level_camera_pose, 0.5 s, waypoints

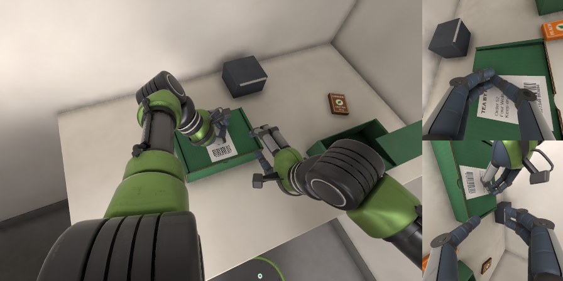R 144 467 242, -32 55 77, -21 -84 51, 42, tips 0 -30 145, 12 29 147, -12 29 147. L 68 539 333, 53 70 48, 34 34 -88, 0, tips 0 4 144, 12 -5 146, -12 -4 146. Base. Camera 636, 6 88 47, 100 -6 0
R536617311468555577479416551042t500500500i500500500m500500500 L517635333553570548534534412000t500500500i500500500m500500500 B500500500

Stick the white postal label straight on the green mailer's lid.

R550614314471561574476420556043 L512633331553570548534534412000t500499499i500501500m500502499
